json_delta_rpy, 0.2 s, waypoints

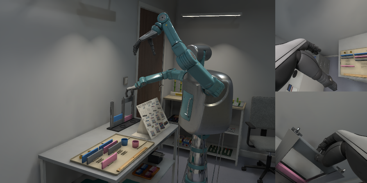R 458 -671 248, 16 -11 -98, 78 -59 20, 4, tips 17 39 122, 23 58 124, 5 58 123. L 478 184 705, 0 0 -100, -100 0 0, 96, tips 15 12 123, 21 -106 124, 4 -106 125. Base. Camera 752 1642 750, -16 -97 -18, -99 16 4

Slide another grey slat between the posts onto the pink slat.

{"right": {"position": {"x": 0.0, "y": 0.0, "z": -46.0}, "grip": 0.00, "thumb": {"thumb_x": 0.6, "thumb_y": 15.4, "thumb_z": -6.6}, "index": {"index_x": -1.4, "index_y": -7.4, "index_z": -2.7}, "middle": {"middle_x": 0.1, "middle_y": -6.9, "middle_z": -3.2}}, "left": {"position": {"x": 0.2, "y": 0.0, "z": -0.1}}, "base": {"forward": 0.1, "left": 0.1, "turn_left": 0.0}}
